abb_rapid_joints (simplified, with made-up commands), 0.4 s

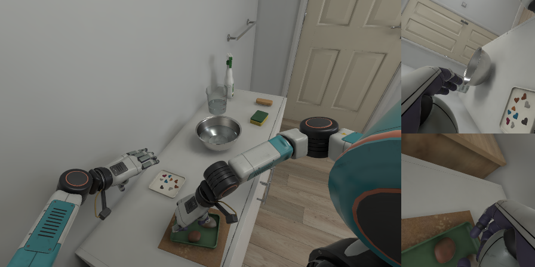R joints 79 0 -93 100 61 -59 13, 355 243 60, 12 -7 -99, 1 100 -7, 15, tips 17 24 104, 17 71 105, 6 36 87, -9 31 78, -19 32 70. L joints 64 82 -67 94 142 -43 -97, 538 363 154, 49 -18 -85, -25 91 -34, 93, tips 15 24 116, 21 -117 111, 4 -118 115, -13 -119 111, -29 -113 89. Torso joints 367. Camera 40 281 688, 74 -21 -64, -32 -95 -7
T_ROB_R: MoveAbsJ [79.2,-0.1,-93.4,99.9,60.8,-58.6,12.7], v10, fine, tool0;
T_ROB_R: g_MoveTo 14.9;
T_ROB_R: Set_thumb [16.7,23.8,104.3];
T_ROB_R: Set_index [17.0,71.3,105.3];
T_ROB_R: Set_middle [6.4,36.0,86.5];
T_ROB_R: Set_ring [-8.6,31.2,78.2];
T_ROB_R: Set_little [-18.5,32.0,70.1];
T_ROB_L: MoveAbsJ [63.5,81.6,-67.4,93.6,141.6,-43.3,-96.8], v10, fine, tool0;
T_ROB_L: g_MoveTo 93.1;
T_ROB_L: Set_thumb [14.6,23.7,115.6];
T_ROB_L: Set_index [20.9,-116.8,111.2];
T_ROB_L: Set_middle [3.8,-117.8,114.9];
T_ROB_L: Set_ring [-12.7,-118.8,111.1];
T_ROB_L: Set_little [-28.6,-113.5,89.2];
Set_torso [367.1];

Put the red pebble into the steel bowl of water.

T_ROB_R: MoveAbsJ [75.7,-3.4,-90.8,97.7,55.6,-68.4,27.2], v40, fine, tool0;
T_ROB_R: g_MoveTo 14.6;
T_ROB_R: Set_thumb [16.7,23.6,104.4];
T_ROB_R: Set_index [16.6,71.4,105.3];
T_ROB_R: Set_middle [6.4,36.1,86.3];
T_ROB_R: Set_ring [-8.7,31.1,78.1];
T_ROB_R: Set_little [-18.0,32.5,70.4];
T_ROB_L: MoveAbsJ [63.5,81.5,-67.5,93.5,141.5,-43.2,-96.8], v10, fine, tool0;
T_ROB_L: Set_thumb [14.1,24.2,115.3];
T_ROB_L: Set_middle [3.9,-117.6,115.2];
T_ROB_L: Set_ring [-12.6,-119.7,111.1];
T_ROB_L: Set_little [-28.5,-113.7,89.2];
